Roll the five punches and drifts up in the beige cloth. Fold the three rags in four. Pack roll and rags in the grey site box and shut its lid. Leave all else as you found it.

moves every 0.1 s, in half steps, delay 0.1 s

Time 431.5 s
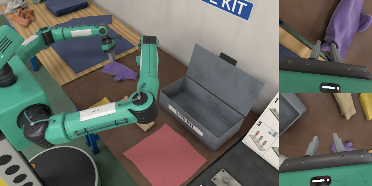C545 R504704488494600507402496482040e500656391 L452741564523593470468478408028e346695574

R471538563495532498500 L490468491511504506504
R471544563495532498500 L489460489516506509500
R470546561497530499500 L487460488518508512500
R474542555499526498500e481516566 L485468484517508510500e518466497
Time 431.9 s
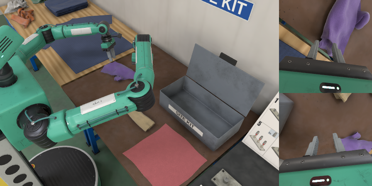C545 R499713502497600503400497506040e497658407 L451735563518596477466484407037e348691574

R477538550497522497500e477512563 L484478482517508510500
R478534543497518497500e479516556 L479492480514508509500
R480530538499516498500e482520548 L476504477512508508500
R483530534499514498500e480516549 L473510474512508508500
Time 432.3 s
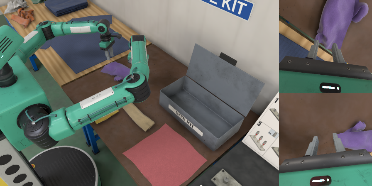C545 R494722514499600501403498524040e493661420 L447731560509599488461493408037e349685574

R483528534499514498500e479516549 L470516473512508508500
R486524529499512498500 L470518473509508507500
R487522522499508498500 L473516476507506508500
R491516516499506498500 L479512480505504507500
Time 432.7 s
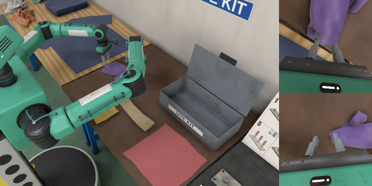C545 R490729522500600500406500534040e489664429 L441734555503600497455498411037e348685575

R495508509500504500500 L485506484503504503500
R498502501500502500500 L493502492503502501500
hold
R499498498
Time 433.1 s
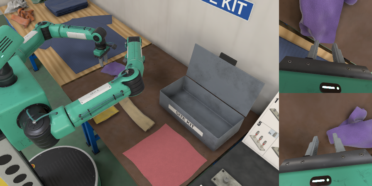C545 R489732525500600500407500537040e488665432 L437737552500600500453500412037e347686575

hold
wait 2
R500498496
hold
R500498496 L500496496
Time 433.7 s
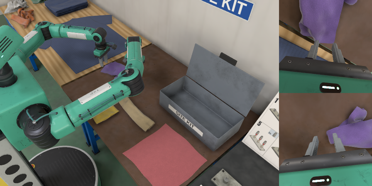C545 R489732525500600500407500537040e487665432 L437737552500600500453500412037e347686575

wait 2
L499498498
hold
R499498498500496500500
R499498498500490500500
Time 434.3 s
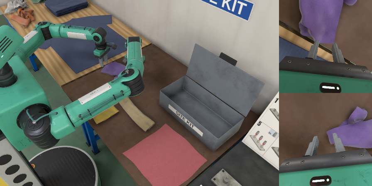C545 R489732525500600500407500537040e488665432 L438736552500600500453500412037e347685575

R499498498500486500500 L499500498500498500500
R500500500502482499504
R500500500502478499500 L497500497500498500500
R502498499500474500506 L497500497
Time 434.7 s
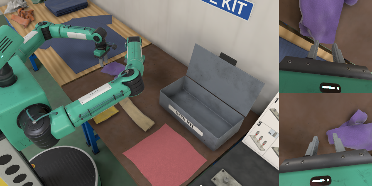C545 R489732525501600500404501528040e488666432 L438737552500600500454499411037e347686575

R502498499501470502500 L497500497500498500500
R500500500501468502503 L499502496502496499500
R500500500500466500500 L499502496502496499500
R499500503500464500500 L497502497500496500500
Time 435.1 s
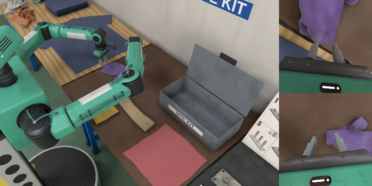C545 R490732526500600500400500505049e488667432 L437737551500600500456500410037e347686575

R499500503502464499500 L497502497
R500500500502466499505 L497502497500498500500
R502500499500466500500 L496502495500498500500
R501500502500466500500 L496502495500496500500
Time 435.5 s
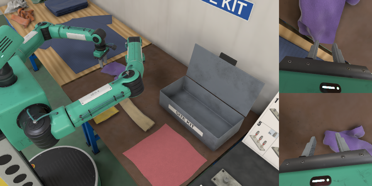C545 R490732526500600500403500475054e487668433 L436738551500600500458500409037e346687575

R499502503500468500500 L497502497
R498504501500468500503 L497504497500498500500
R498504501501466502500 L497506497500498500500
R499506503501466502500 L497506497500496500500
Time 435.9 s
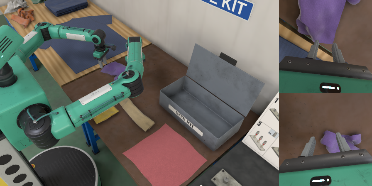C545 R490733527500600500411500454057e487669434 L436739551500600500460500409037e346687575

R499510503500466500500 L497506497
R499512503502468499500 L497506497502498499500
R499512503502474499500 L497508497502498499500
R498516501500480500503 L499510496500498500500
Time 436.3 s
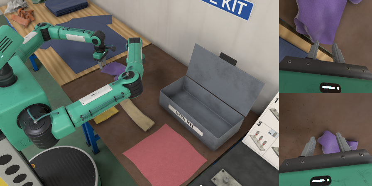C545 R490736529500600500426500433057e487671435 L435741551500600500462500408037e345688575

R497520499500488500500 L499510498
R499524498500492500500 L499514498
R499528498 L499516498
R499530498500498500500 L499514498
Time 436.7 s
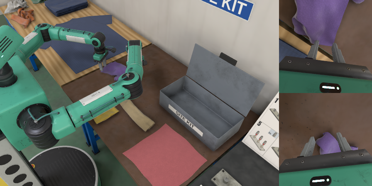C545 R490741529500600500435500424060e486675436 L435745551500600500462500407037e345690575

R499524498500498500500 L499510498
R499514498 L499506498
hold
R499498496
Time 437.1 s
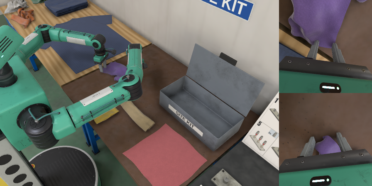C545 R489746529500600500435500424060e486677437 L435747551500600500462500407037e345691575

hold
hold
R499500498 L501500497
R499502498 L501502497
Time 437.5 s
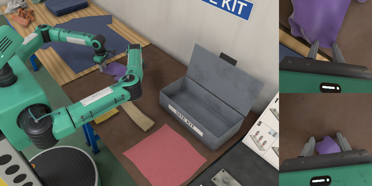C545 R489746529500600500435500424060e486677436 L435747551500600500462500407037e345691575

R499504498 L499502496
R499504496 L499502496
R499506496 L499504498
L499504498
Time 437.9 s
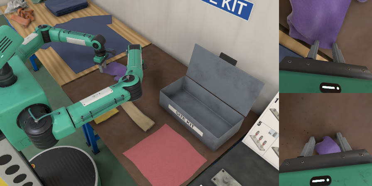C545 R489747529500600500435501424060e486678436 L435748551500600500462500407037e345691575

L499504498
hold
R499506496500500500495 L499506498500500500497
L499504498500500500496
L500504500
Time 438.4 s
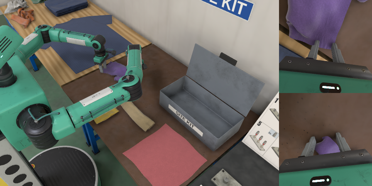C545 R489747529500600501435501424056e486678436 L435748550500600500462500407033e345691575

hold
R499506498500500500495
hold
R499504498500500500495 L500504500500500500496
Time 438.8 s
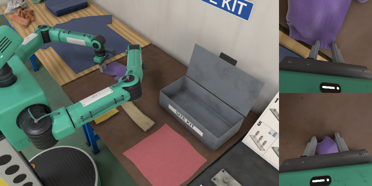C545 R489747529500600501435501424051e486678436 L435748551500600500462500407033e345692575

hold
hold
hold
R499506498500500500493 L499504498501500502497
L499504498501500502508
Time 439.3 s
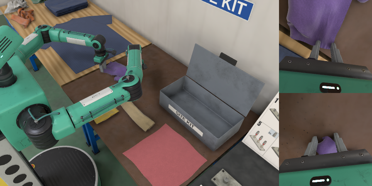C545 R489747529500600501435501424046e486678436 L435748551500600499462500407029e345692575

R499504498
hold
R500506500501500502496 L500504500502500499497
hold
